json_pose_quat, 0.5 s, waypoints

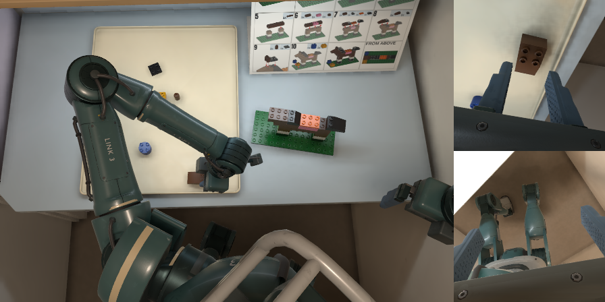R 316 -169 376, 0 0 -100, 0 -100 0, 110. L 274 228 63, -13 30 -94, -91 -41 -1, 39. Base. Camera 112 84 1028, 24 12 -96, 45 -89 0
{"right": {"position": [0.316, -0.169, 0.376], "rotation": [0.000, 1.000, 0.000, 0.000], "gripper": 0.110}, "left": {"position": [0.274, 0.228, 0.063], "rotation": [0.094, -0.829, 0.534, 0.139], "gripper": 0.039}, "base": [0.000, 0.000, 0.000]}

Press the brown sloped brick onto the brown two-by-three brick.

{"left": {"position": [0.275, 0.228, 0.025]}}
